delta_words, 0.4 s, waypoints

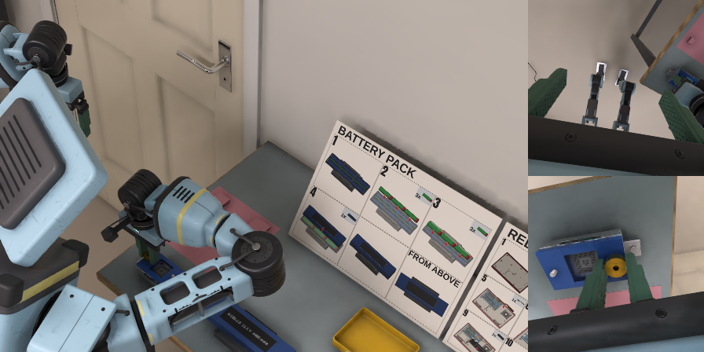R -226 1536 1200, 0 100 0, -78 0 63, 23. L -404 1282 1350, 0 100 0, 91 0 -42, 110. Base. Camera 2437, 1 73 68, 100 -2 0

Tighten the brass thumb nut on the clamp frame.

R near 1 cw 19 close 8 L right 0
